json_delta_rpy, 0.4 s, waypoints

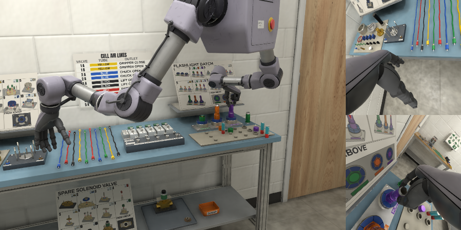R 291 -543 985, 0 0 -100, -51 -86 -1, 10, tips 14 29 124, 22 64 126, 5 44 63, -12 42 56, -28 40 52. L 492 451 1021, -37 -5 -93, -93 -7 37, 96, tips 15 12 123, 26 -105 124, 5 -106 125, -16 -106 122, -40 -102 103. Base. Camera -441 945 1402, 60 -75 -28, -79 -61 -3

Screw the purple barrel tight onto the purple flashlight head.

{"right": {"position": {"x": -0.6, "y": 0.1, "z": 0.0}, "rotation": {"roll": 0.0, "pitch": 0.0, "yaw": 3.1}, "grip": 0.12, "thumb": {"thumb_x": 0.1, "thumb_y": -1.1, "thumb_z": 0.0}, "index": {"index_x": 0.0, "index_y": 1.0, "index_z": -0.1}, "middle": {"middle_x": 0.0, "middle_y": 0.0, "middle_z": -0.1}, "ring": {"ring_x": -0.1, "ring_y": -0.5, "ring_z": 0.2}, "little": {"little_x": -0.1, "little_y": -0.6, "little_z": 0.0}}, "left": {"position": {"x": 0.0, "y": 0.4, "z": 0.2}}, "base": {"forward": 0.0, "left": 0.1, "turn_left": 0.0}}
